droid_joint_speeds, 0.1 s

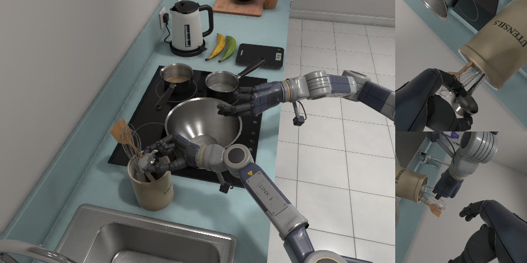R joints 52 75 -64 107 40 -41 -35, 627 -169 292, 95 -21 -25, 27 94 21, 90, tips 15 -6 125, 24 99 125, 6 99 125, -10 40 66, -21 39 59. L joints 5 89 -85 52 16 -42 -25, 802 34 223, 86 50 -8, -48 85 23, 38, tips 14 -22 124, 24 -70 125, 6 -80 126, -10 -43 56, -22 -42 51. Torso joints 570. Camera 549 494 891, 17 -65 -74, -97 -23 -2

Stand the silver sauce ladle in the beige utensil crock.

[-0.01, 0.05, 0.03, -0.01, 0.04, -0.02, 0.01, 0.06, 0.000, 0.000, 0.000, 0.000, 0.000, 0.000, 0.000, 0.000, 0.000, 0.000, 0.000, 0.000, 0.000, 0.000, 0.000, 0.11, -0.09, -0.21, 0.18, -0.37, 0.06, 0.58, 0.76, 0.000, 0.000, 0.000, 0.000, 0.000, 0.000, 0.000, 0.000, 0.000, 0.000, 0.000, 0.000, 0.000, 0.000, 0.000, -0.017]
